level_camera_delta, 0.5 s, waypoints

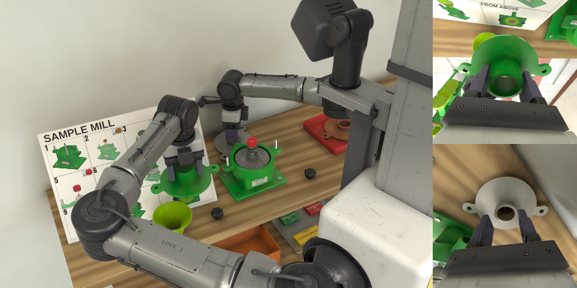R 7 973 1235, 0 100 -1, 16 1 99, 49. L -117 823 900, 0 100 0, 96 0 27, 57. Base. Camera 1026, -3 64 77, 100 5 0

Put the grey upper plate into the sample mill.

R500529500501496500516 L500499501500500500490 B500500500
